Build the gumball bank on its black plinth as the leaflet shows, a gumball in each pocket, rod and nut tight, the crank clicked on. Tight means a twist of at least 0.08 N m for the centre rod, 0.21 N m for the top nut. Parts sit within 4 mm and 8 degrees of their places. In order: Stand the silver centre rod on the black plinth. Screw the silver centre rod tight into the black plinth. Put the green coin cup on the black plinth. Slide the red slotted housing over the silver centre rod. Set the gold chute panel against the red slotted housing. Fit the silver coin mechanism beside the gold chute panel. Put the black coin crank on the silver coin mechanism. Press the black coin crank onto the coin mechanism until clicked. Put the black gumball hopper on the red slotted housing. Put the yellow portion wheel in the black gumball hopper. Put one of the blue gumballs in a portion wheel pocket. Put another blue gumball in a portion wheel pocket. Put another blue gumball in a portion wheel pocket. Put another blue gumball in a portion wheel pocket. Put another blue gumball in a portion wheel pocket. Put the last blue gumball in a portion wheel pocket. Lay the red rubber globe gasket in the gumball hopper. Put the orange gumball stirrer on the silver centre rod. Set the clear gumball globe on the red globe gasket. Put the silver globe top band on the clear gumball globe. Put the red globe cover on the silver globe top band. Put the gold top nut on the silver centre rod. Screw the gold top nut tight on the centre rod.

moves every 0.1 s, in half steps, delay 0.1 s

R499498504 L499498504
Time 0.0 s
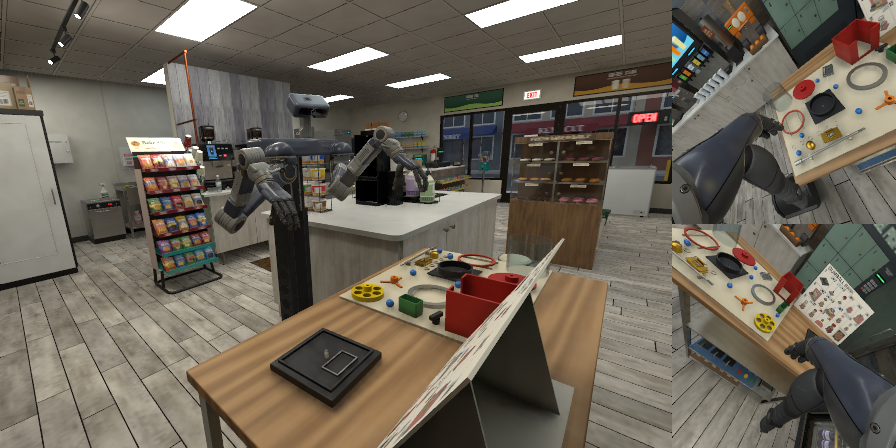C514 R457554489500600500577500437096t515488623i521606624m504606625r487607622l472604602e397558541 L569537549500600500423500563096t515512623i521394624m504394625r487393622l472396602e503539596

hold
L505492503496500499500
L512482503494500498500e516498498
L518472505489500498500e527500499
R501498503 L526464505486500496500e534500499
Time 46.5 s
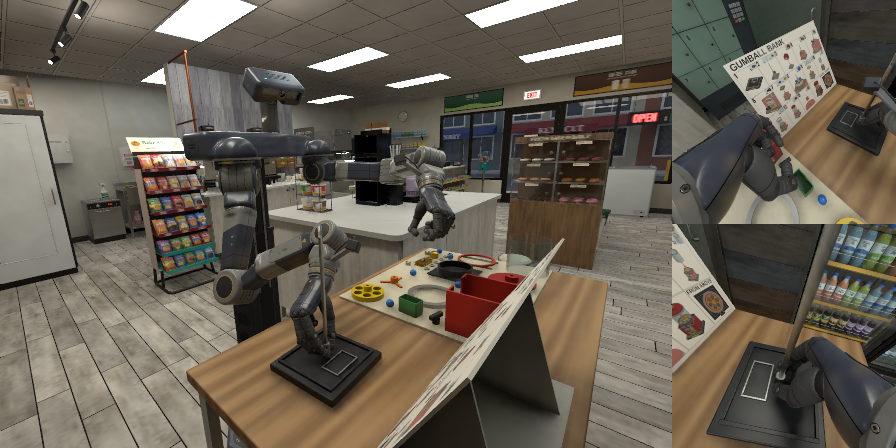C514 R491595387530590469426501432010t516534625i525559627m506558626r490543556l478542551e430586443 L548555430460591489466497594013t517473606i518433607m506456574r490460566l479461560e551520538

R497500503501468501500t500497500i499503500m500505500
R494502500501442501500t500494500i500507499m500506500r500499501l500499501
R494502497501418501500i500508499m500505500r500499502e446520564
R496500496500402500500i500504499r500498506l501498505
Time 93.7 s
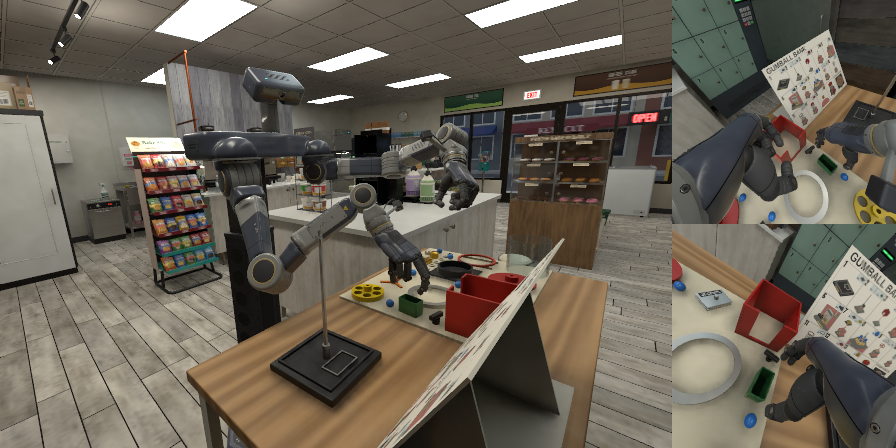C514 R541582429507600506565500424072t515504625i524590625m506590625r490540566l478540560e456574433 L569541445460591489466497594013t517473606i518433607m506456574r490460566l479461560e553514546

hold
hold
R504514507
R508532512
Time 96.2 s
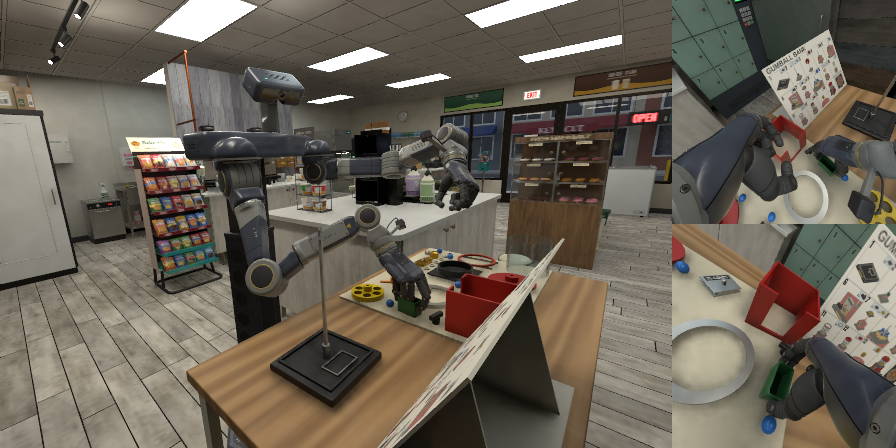C514 R544595432507600506565500424054t515509625i524578625m506578626r490540566l478540560e452579438 L569541445460591489466497594013t517473606i518433607m506456574r490460566l479461560e553514546

Rt500501500i500499500m500499500
Rt500506500i500499500m500498499r500500498l501500499
Rt501512499i500497499m500496498r500500497l501500497
Rt501512499i499496499r500500497
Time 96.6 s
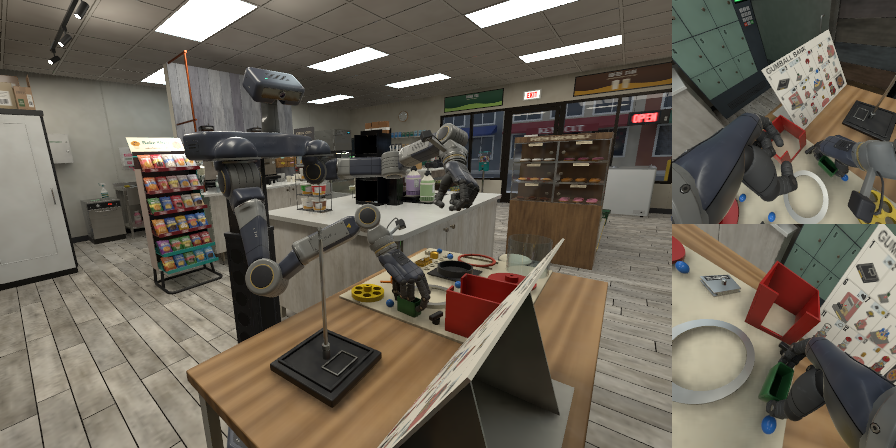C514 R544595432507600506565500424052t515510625i524577625m506577625r490540565l479540558e452579438 L569541445460591489466497594013t517473606i518433607m506456574r490460566l479461560e553514546

Rt501512499i499493499m500493499r500500497l500500497
Rr500500497
Rr500500497l500500498
Rt500512499r500500497l501501498
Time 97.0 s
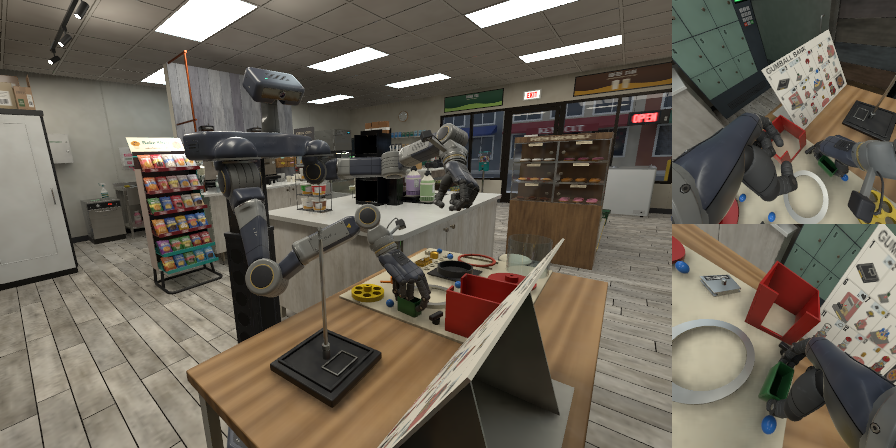C514 R544595432507600506565500424051t515510625i523577625m506577625r490540561l479540555e452579438 L569541445460591489466497594013t517473606i518433607m506456574r490460566l479461560e553514546

R499486501
R499464501r500501497l500501498
R493446499500498500500e519476477
R484442491501496501500
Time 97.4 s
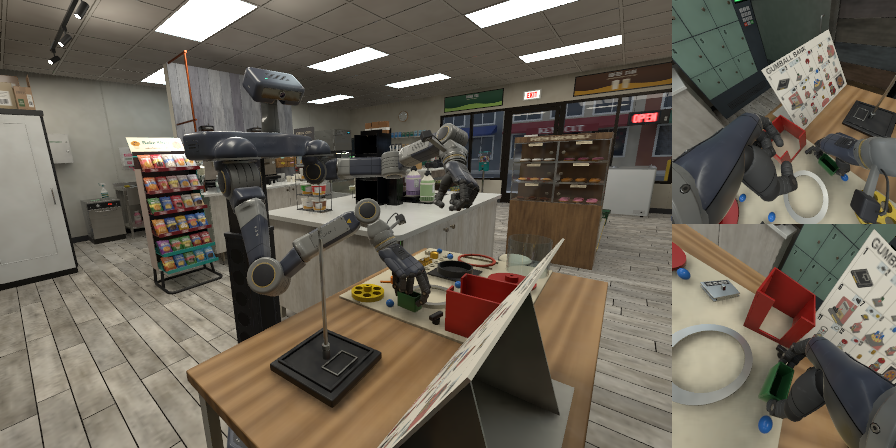C514 R543589431507600506566500425051t515510625i523577625m506577625r491541558l479541553e455576435 L569541445460591489466497594013t517473606i518433607m506456574r490460566l479461560e553514546

R468442478503490503500r499501499l500501498
R446446464503482503500
R432448447504474504500
R430448437506464508500r500501499
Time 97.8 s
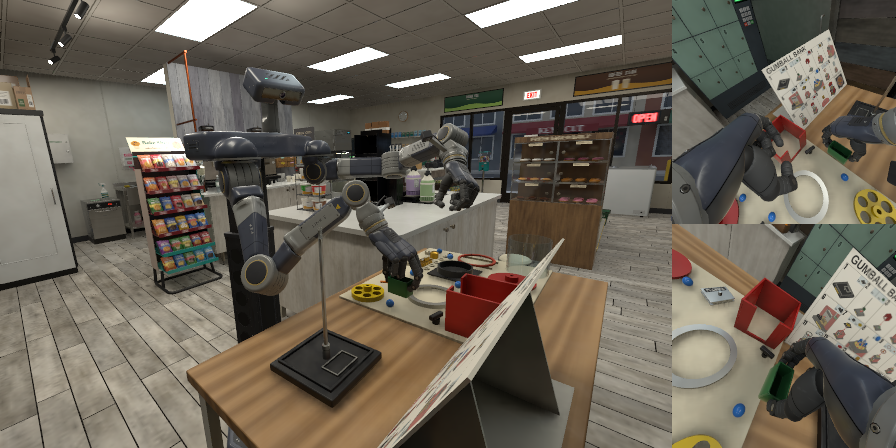C514 R533577424503600509575504434051t515510625i523577625m506577625r490542557l478542551e450574430 L569541445460591489466497594013t517473606i518433607m506456574r490460566l479461560e553514546

R441452437507456510500
R461458439507448510500e481456450
R474464443505442510500 L500500503
R480468446505442510500
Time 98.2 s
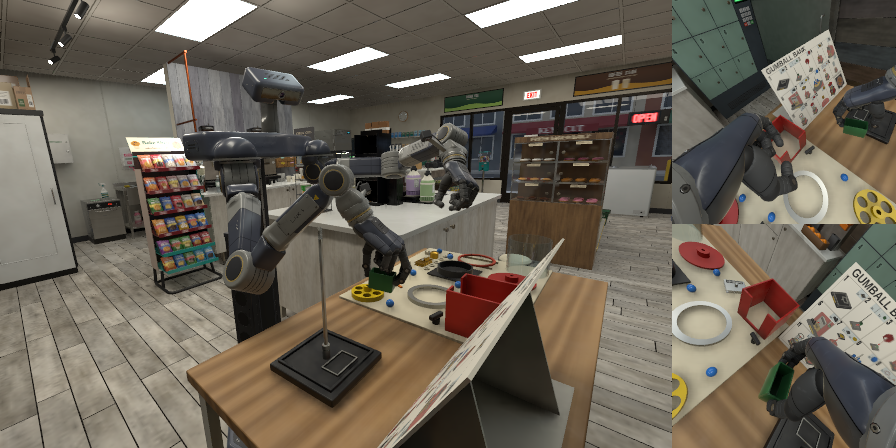C514 R523568410491599512594512467051t515510625i523577625m506577625r490542556l478542551e446565419 L569541445460591489466497594013t517473606i518433607m506456574r490460566l479461560e553514546

R483470448504442507500
R483470448504440504500
R480476448504440501500
R474486451506442500500
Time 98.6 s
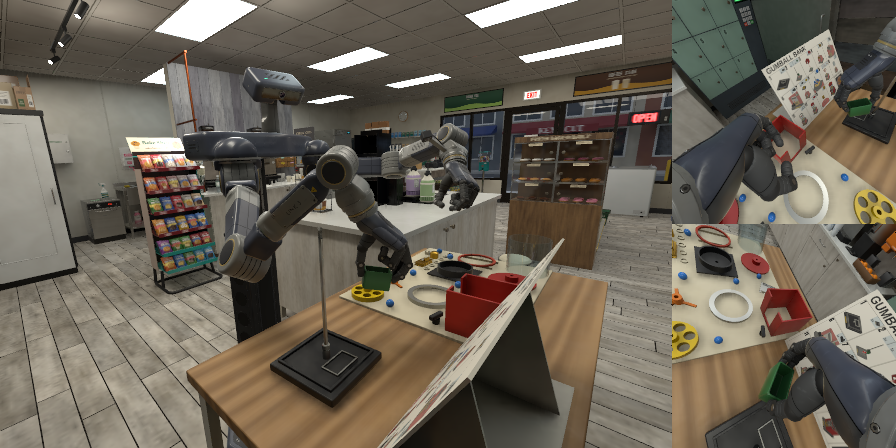C514 R519562397482598510598517512051t515510625i523577625m506577625r490542556l478542551e447553412 L569541445460591489466497594013t517473606i518433607m506456574r490460566l479461560e553514546

R466502455506442500500
R456522456507440498500e492460479
R446542461508442497500e484466479
R436560463508444497500e488482489
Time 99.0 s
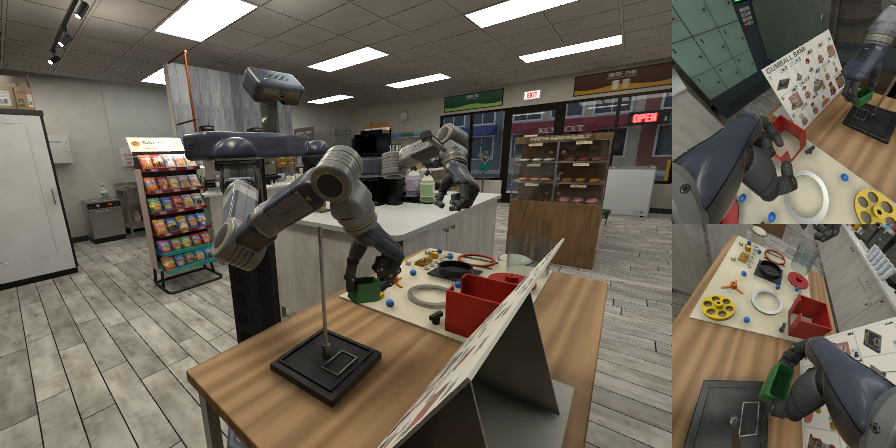C514 R510566387479598507583513555051t515510625i523577625m506577625r490542556l478542551e445545407 L569541445460591489466497594013t517473606i518433607m506456574r490460566l479461560e553514546

R441570470507450498500e497494497
R453574480507462498500e503502500
R471570490506476500500
R487564499501488501500
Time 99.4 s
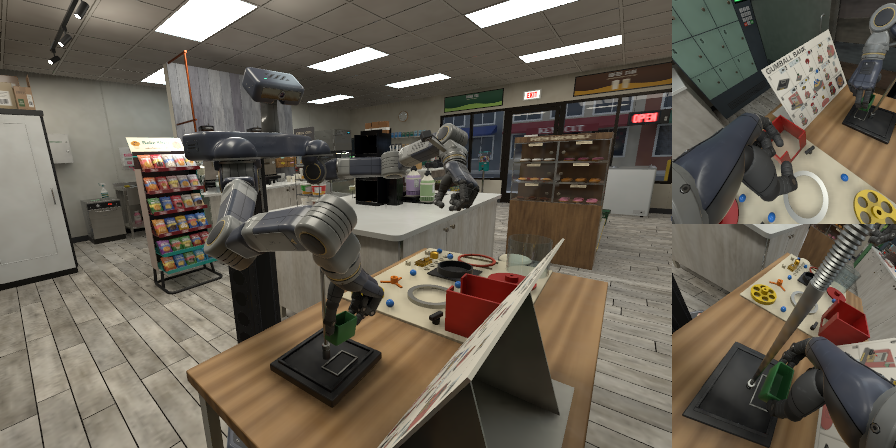C514 R499583381478597507564508577051t515510625i523577625m506577625r490542556l478542551e444546408 L569541445460591489466497594013t517473606i518433607m506456574r490460566l479461560e553514546

R497544503
R497518503
hold
hold
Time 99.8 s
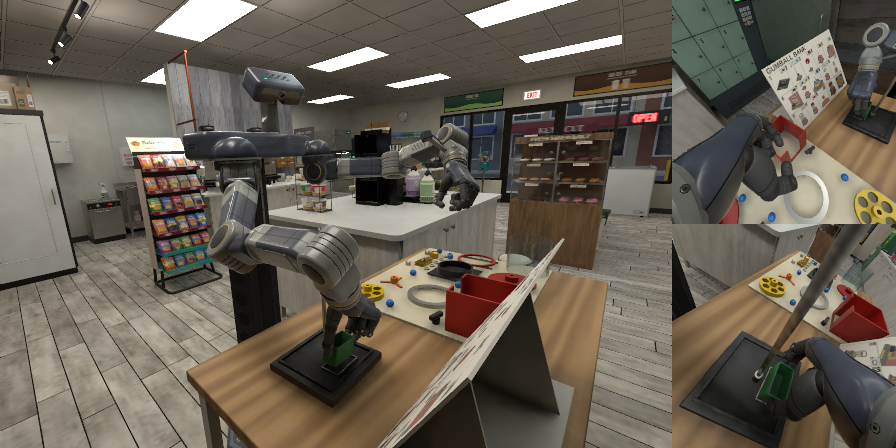C514 R499589381478597506562509578051t515510625i523577625m506577625r490542556l478542551e445548409 L569541445460591489466497594013t517473606i518433607m506456574r490460566l479461560e553514546

hold
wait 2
R502496504
hold
hold
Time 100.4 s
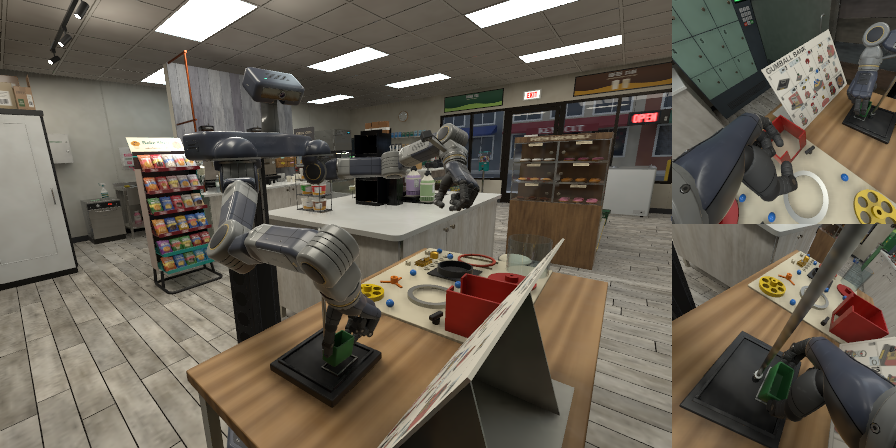C514 R499589381478597506562509578051t515510625i523577625m506577625r490542556l478542551e445548408 L569541445460591489466497594013t517473606i518433607m506456574r490460566l479461560e553514546

R499498504
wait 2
R499498504500498497500
R497500506498496496500
R499504504
R499510504
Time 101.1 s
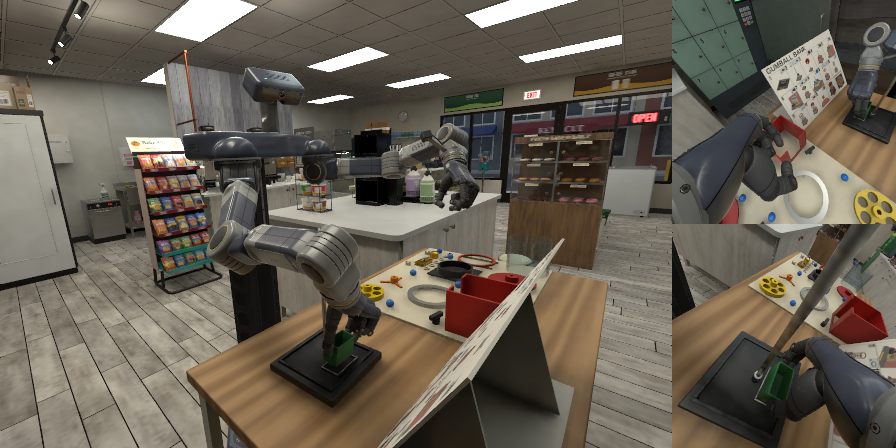C514 R499589381479598505561508579051t515510625i523577625m506577625r490542556l478542551e444549409 L569541445460591489466497594013t517473606i518433607m506456574r490460566l479461560e553514546

R499512504
R499510504
R503504506
R506500505
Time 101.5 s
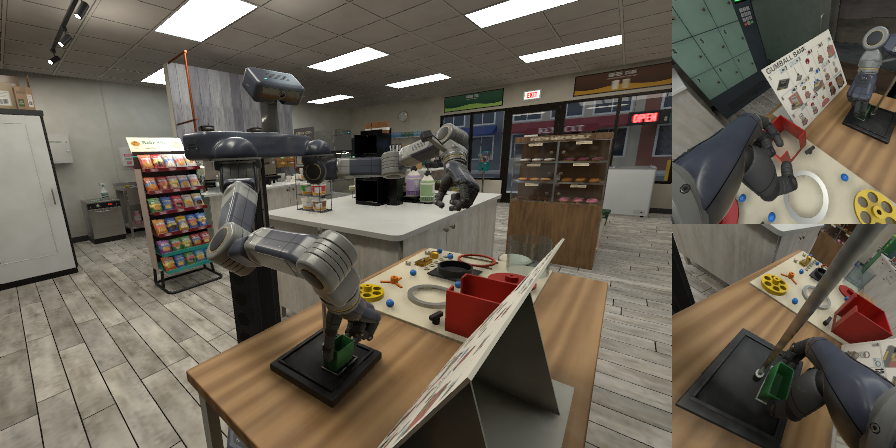C514 R499591381479598506561508579051t515510624i523576625m506577625r490542556l478542551e444549409 L569541445460591489466497594013t517473606i518433607m506456574r490460566l479461560e553514546

R506498503t499512499i500495500r500501500
R506498503
R499500504500500492500
R493502504499500483500
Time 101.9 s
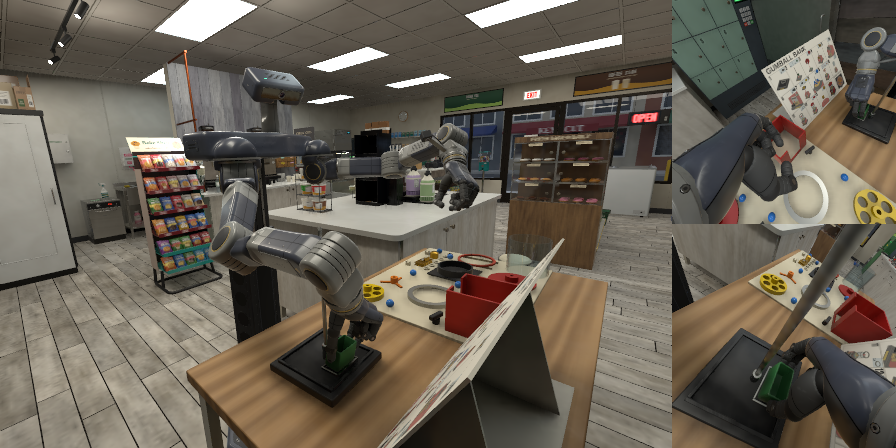C514 R501592381480598505561508579052t514509624i524576625m507576626r490543556l478542551e444550409 L569541445460591489466497594013t517473606i518433607m506456574r490460566l479461560e553514546

R490502505498500479500
R490504507498500482500
R495502506500500489500
Rt501513499
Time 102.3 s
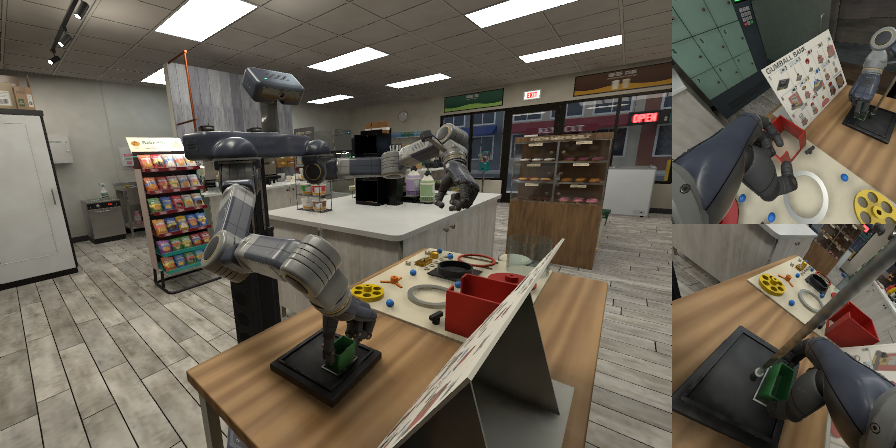C514 R499592381494600505562500578052t514509624i524576625m506576625r490543556l478542551e439555411 L569541445460591489466497594013t517473606i518433607m506456574r490460566l479461560e553514546

R499502504
hold
R497500506
R497496506
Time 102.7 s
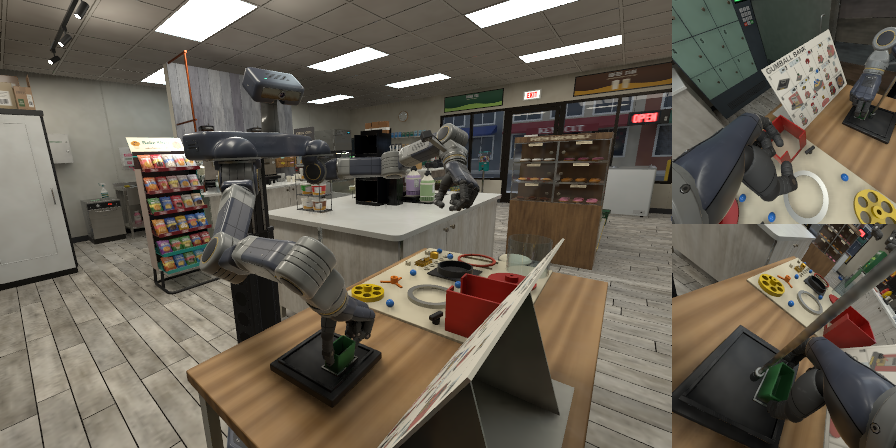C514 R499592381494600505562500579052t514509624i524576625m506576625r490543556l478542551e439555411 L569541445460591489466497594013t517473606i518433607m506456574r490460566l479461560e553514546

R499492504
R500492503
R501496501t502514499
R501500501
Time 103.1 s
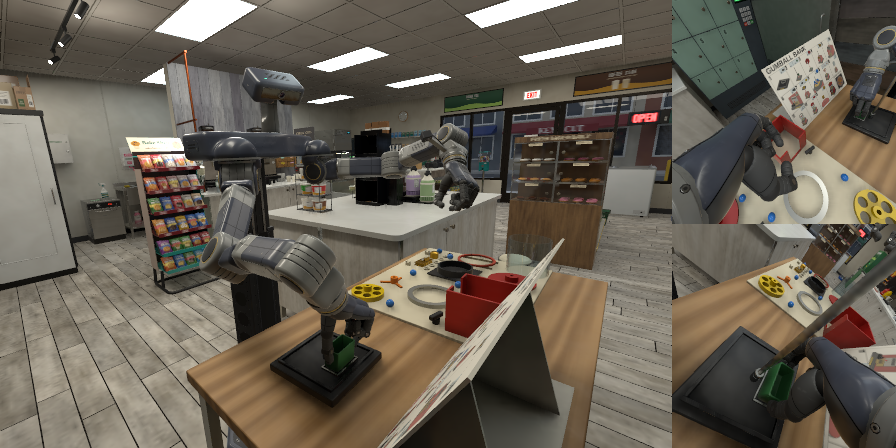C514 R499591381494600505562500579052t515509624i524576626m506576626r490543556l478542551e439554411 L569541445460591489466497594013t517473606i518433607m506456574r490460566l479461560e553514546

R500502503
R499502501
R497504503
hold
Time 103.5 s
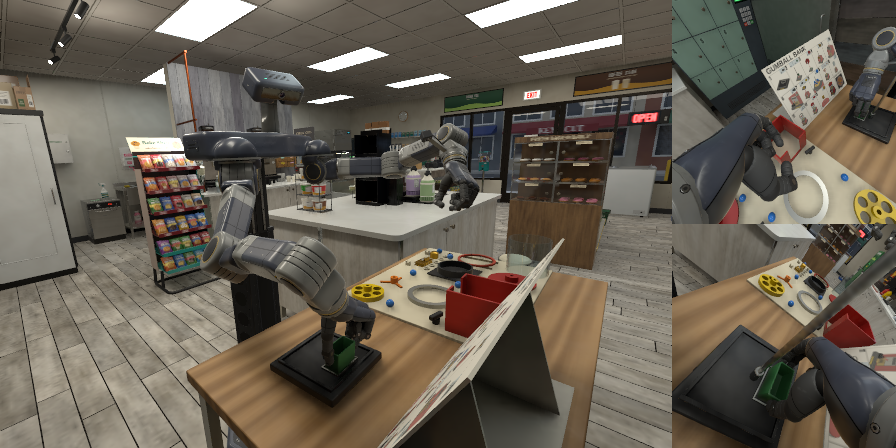C514 R500592381494600505562500579052t516510624i524576626m506576625r490543556l478542551e439555411 L569541445460591489466497594013t517473606i518433607m506456574r490460566l479461560e553514546

hold
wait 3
Rt499513499
hold
hold
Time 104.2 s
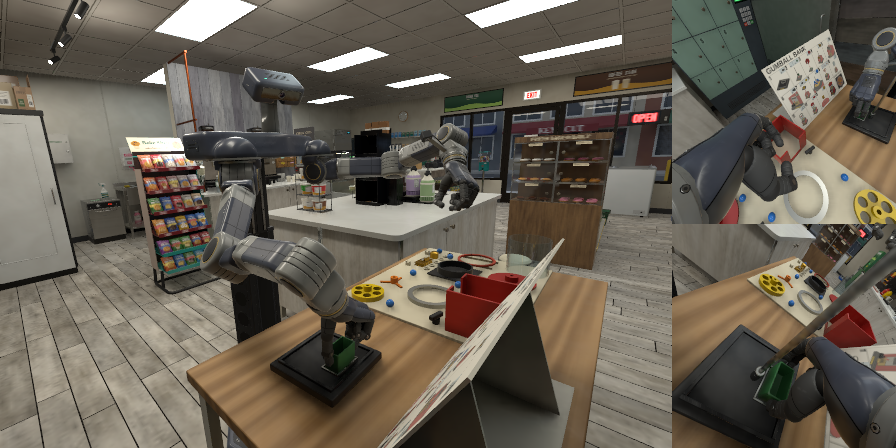C514 R499593381494600505562500579052t515510624i524576626m506576625r490543556l478542551e439555411 L569541445460591489466497594013t517473606i518433607m506456574r490460566l479461560e553514546

R500500503t500506500i500497499m500497499
Rt501500500i500500501m500499500
Rt500498500i500502500m500501500
R497500503t500497500i500503500m500503500
Rt500497500i500504499m500504500
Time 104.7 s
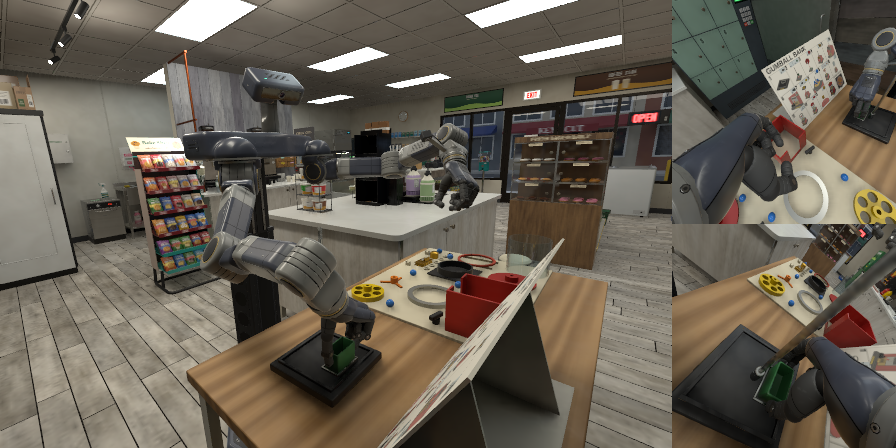C514 R499593381494600505562500579055t516508624i524578626m507577626r490543556l478542551e439555411 L569541445460591489466497594013t517473606i518433607m506456574r490460566l479461560e553514546

Rt500494500i500510500m500511500r500499502l500499501
Rt500496500i500510500m500510500r500500504l501497503
Rt500499500r500499504l500499504
Rr500497504l500499503
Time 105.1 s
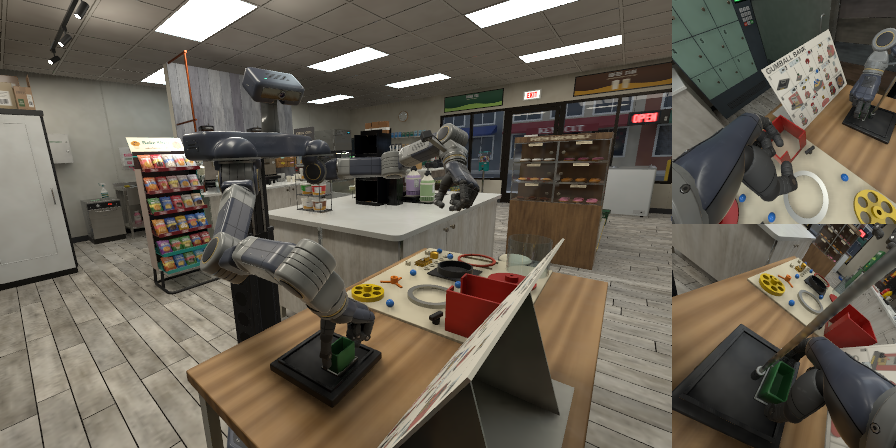C514 R499593381494600505562500579070t516503624i524588626m507588626r490542559l479540553e439555411 L569541445460591489466497594013t517473606i518433607m506456574r490460566l479461560e553514546

Rr500498504l500501504
R500488503r500499505l501499504
R501472501l501499504
R501462501
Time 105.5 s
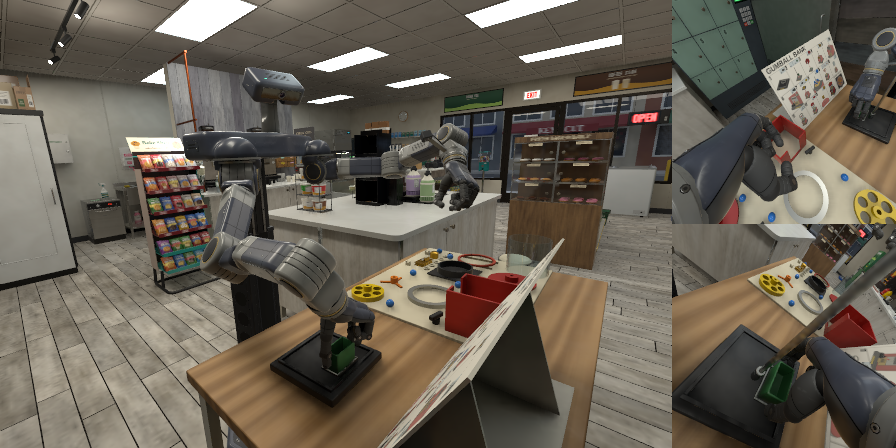C514 R499591381494600505562500579071t515504624i524590626m507589625r490540565l479539558e439554410 L569541445460591489466497594013t517473606i518433607m506456574r490460566l479461560e553514546

R501458501l500500501
R501468501e503480491
R500484503
hold
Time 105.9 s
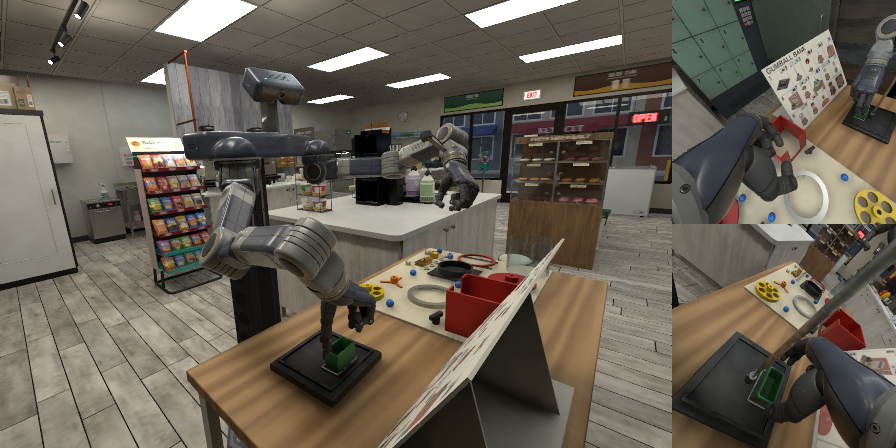C514 R500584381494600505562500579071t515504624i524590626m507589625r490540566l479539559e439551409 L569541445460591489466497594013t517473606i518433607m506456574r490460566l479461560e553514546

hold
hold
R490494485501500501500
R479488464504500504500
R463484449506500505500
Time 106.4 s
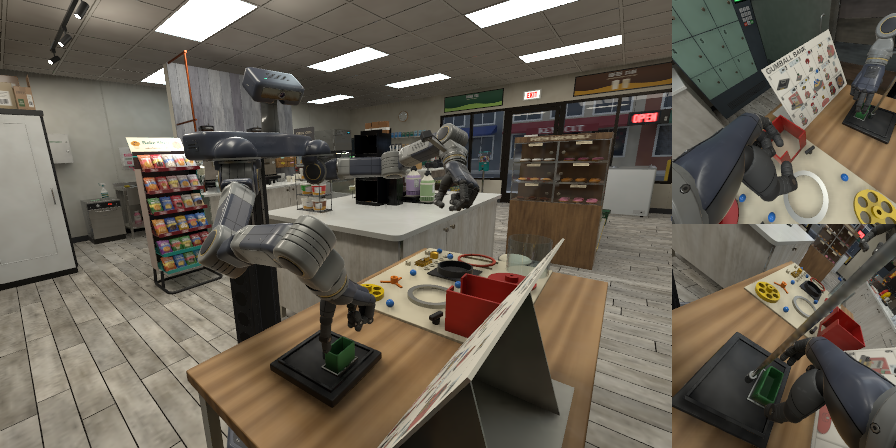C514 R498583378493600506562499579071t515504624i524590626m507589625r490540566l479539559e441547407 L569541445460591489466497594013t517473606i518433607m506456574r490460566l479461560e553514546

R444486445507500504500
R427494464506500503500
R415502489503500503500e452498493
R414512519e412528500
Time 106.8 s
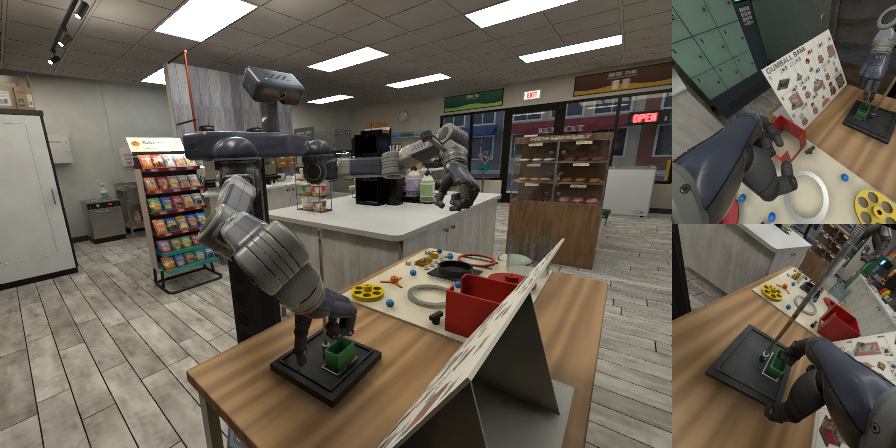C514 R485582368491599511562497579071t515504624i524590626m507589625r490540566l479539559e437540404 L569541445460591489466497594013t517473606i518433607m506456574r490460566l479461560e553514546

R420520545501500501500e396546515
R427526561501500501500e401550528
R434524567e411548537
R443518573499500499500e409536541
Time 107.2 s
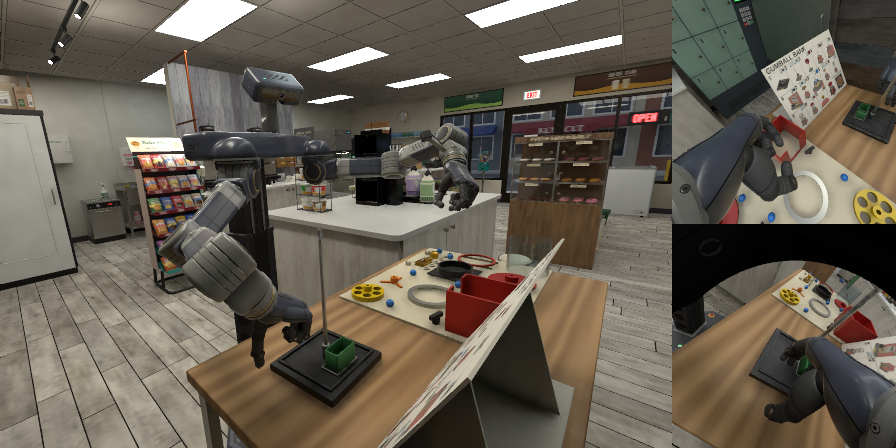C514 R468587377490599511562498579071t515504624i524590626m507589625r490540566l479539559e414551410 L568541445460591489466497594013t517473606i518433607m506456574r490460566l479461560e553514546

R452510578497500497500e409520541
R470494585496500496500e415502538
R490478587494500495500e425484531
R504474572494500495500e447476519
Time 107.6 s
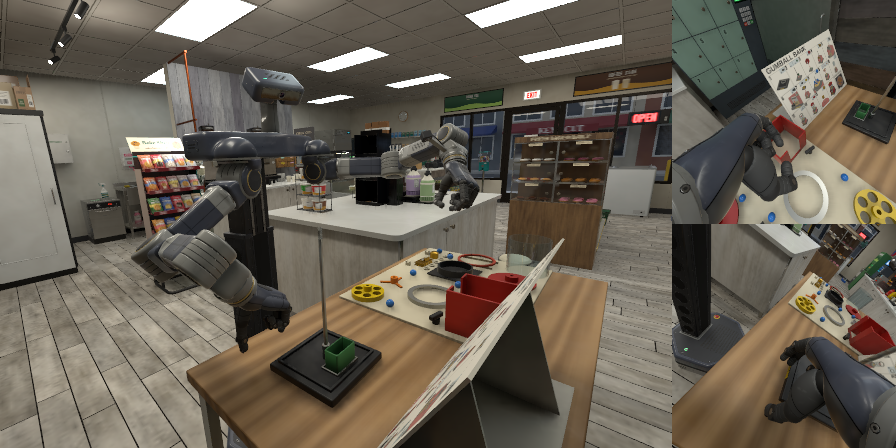C514 R459588394492599507561499579071t516504624i524590626m507589625r490540566l479539559e394552419 L569541445460591489466497594013t517473606i518433607m506456574r490460566l479461560e553514546

R510476551496502496500e468478508
R509484528e486486500
hold
R500498503
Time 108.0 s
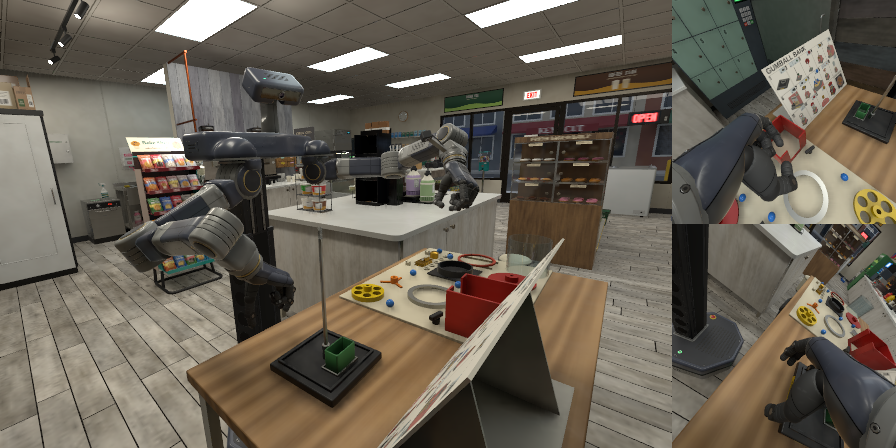C514 R461584403494600505562500579071t516504624i524590626m507589625r490540566l479539559e389549420 L569541445460591489466497594013t517473606i518433607m506456574r490460566l479461560e553515545

hold
hold
B501506498
B502515494
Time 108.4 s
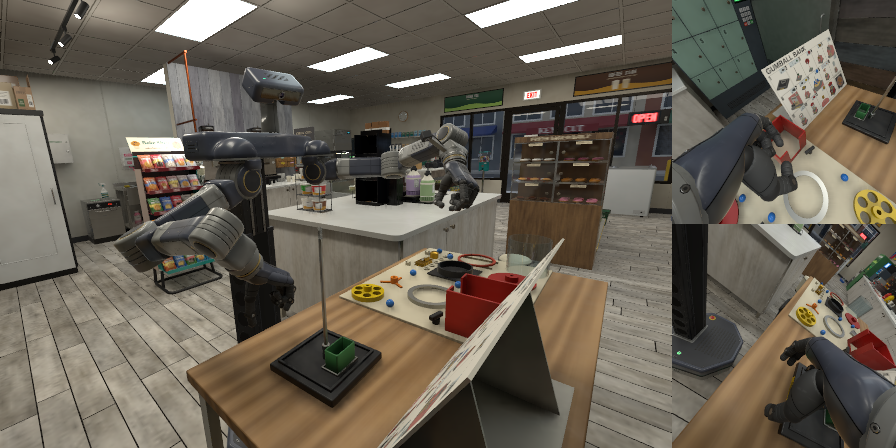C514 R461584403494600505562500578071t516504624i524590626m507589625r490540566l479539559e390549421 L569541445460591489466497594013t517473606i518433607m506456574r490460566l479461560e554514546

B503526490
B505536486
B506545483
B507553480
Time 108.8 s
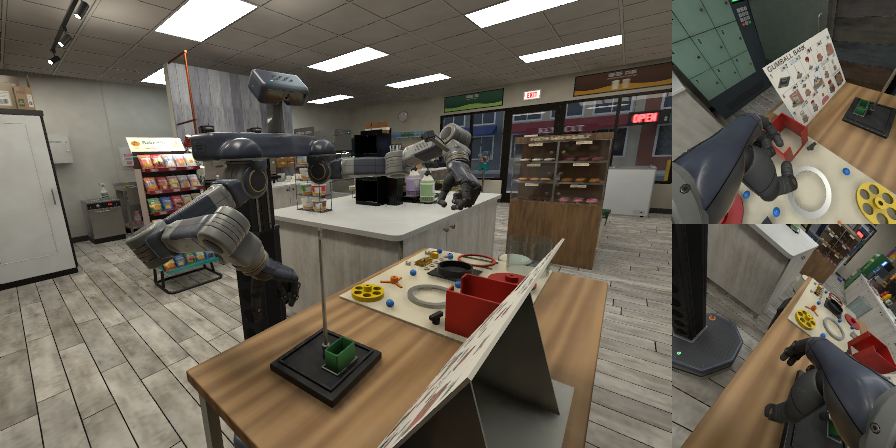C514 R464584413495600505565499576071t516504624i524590626m507589625r490540566l479539559e395549435 L573541450460591490469497595013t517473606i518433607m506456574r490460566l479461560e564515554

B508558477
B509562475
B510564475
B510565475
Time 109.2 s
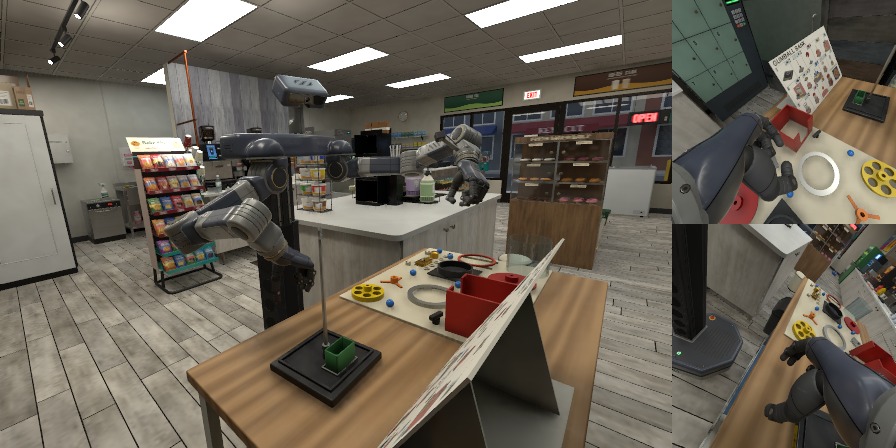C514 R472584432495600506570500571071t516504624i524590626m507589625r490540566l479539559e405549460 L584541462459591493476497597013t517473606i518433607m506456574r490460566l479461560e582515565

B509563476
B508560477
B508555479
B507548481
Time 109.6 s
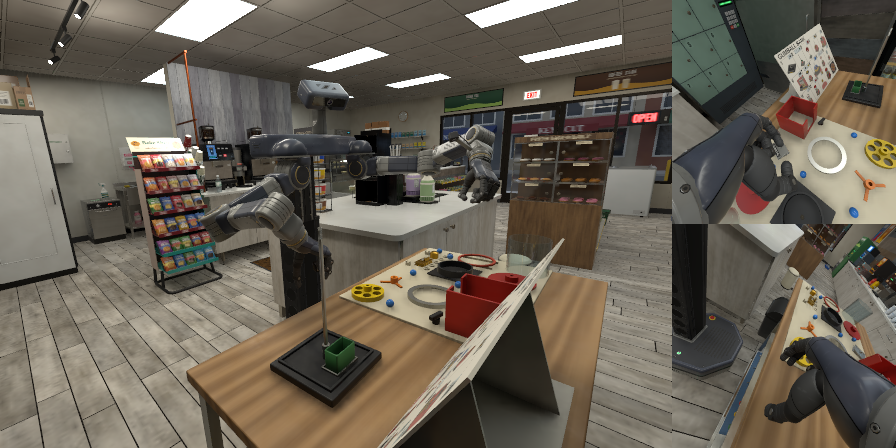C514 R483584452495600506575500566071t516504624i524590626m507589625r490540566l479539559e417549483 L596541473458591496483497599013t517473606i518433607m506456574r490460566l479461560e601514576

B505540484
B504531488
B503520492
B502509496
